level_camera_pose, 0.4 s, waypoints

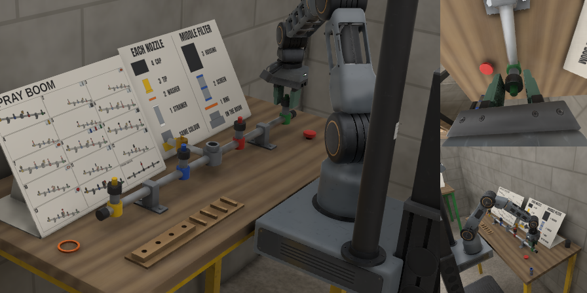R 221 702 1909, 1 100 0, -85 1 52, 37. Base. Camera 798, 2 41 91, 100 -5 0
R555676727501600500415501552037 B500500500

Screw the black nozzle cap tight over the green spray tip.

R555676727501600500415501553000
